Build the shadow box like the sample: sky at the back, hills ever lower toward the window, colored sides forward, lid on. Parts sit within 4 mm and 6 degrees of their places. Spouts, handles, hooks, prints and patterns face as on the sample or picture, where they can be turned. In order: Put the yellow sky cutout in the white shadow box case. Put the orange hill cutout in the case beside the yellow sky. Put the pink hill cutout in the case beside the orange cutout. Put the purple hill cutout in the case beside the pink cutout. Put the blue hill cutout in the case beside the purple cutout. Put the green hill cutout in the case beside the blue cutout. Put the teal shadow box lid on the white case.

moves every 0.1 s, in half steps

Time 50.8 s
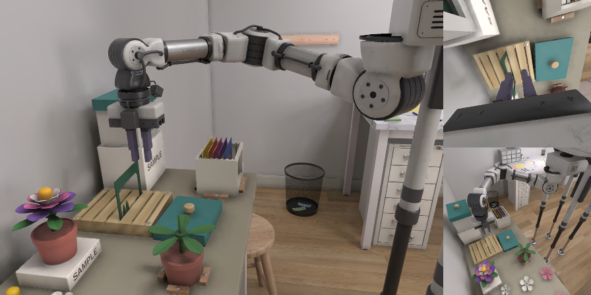C521 R452573427501600500598499481020e523518482

R455500473
R478500489
hold
hold
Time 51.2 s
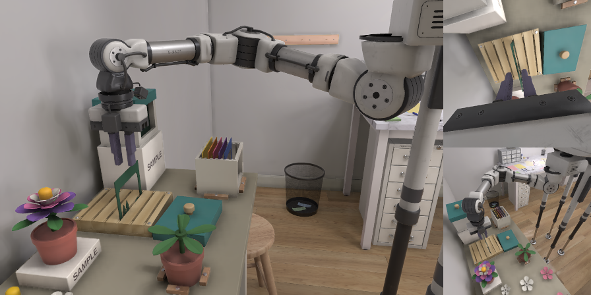C521 R446573423501600500598499481020e518518477

hold
R502512501
R503526499
R503534499
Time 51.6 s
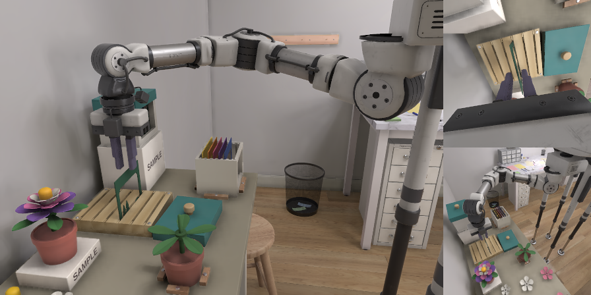C521 R446576423500600500598500481020e518519478

R501528498500500500480
R500518500
R500508500
hold
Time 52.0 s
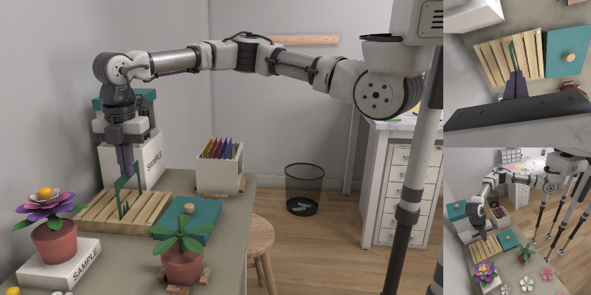C521 R446579423500600500598500481001e518521478

hold
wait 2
R500488500
R500468500
R502436501
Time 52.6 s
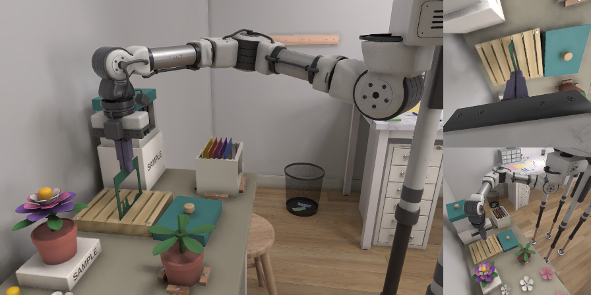C521 R446575423500600500598500481001e518520478

R509410505
R526392515
R546390528
R572410543
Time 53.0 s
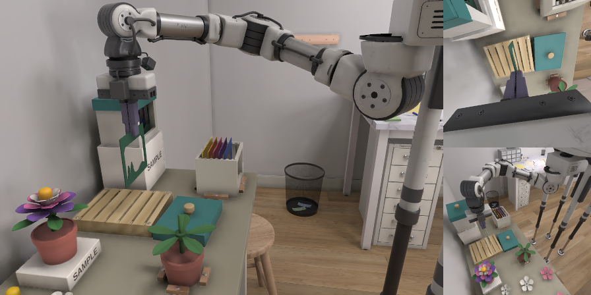C521 R453554427500600500598500481001e523510480

R593436555
R605466563
R609486563499500497500
R612500562
